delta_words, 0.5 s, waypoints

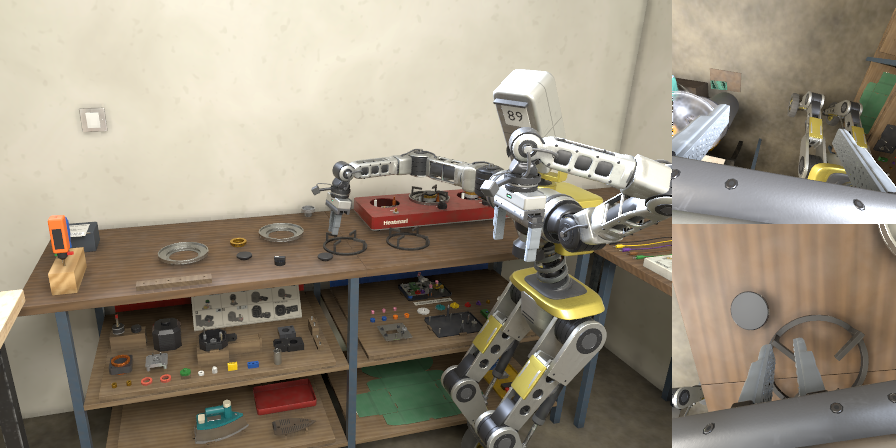R -5 703 1805, -16 99 -6, -37 0 93, 21. L 370 445 1068, 0 100 0, -26 0 97, 110. Base. Camera 789, 0 35 94, 100 -1 0

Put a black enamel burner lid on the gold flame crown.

R left 24 down 39 near 54 tipaway 0 open 48 B500500500
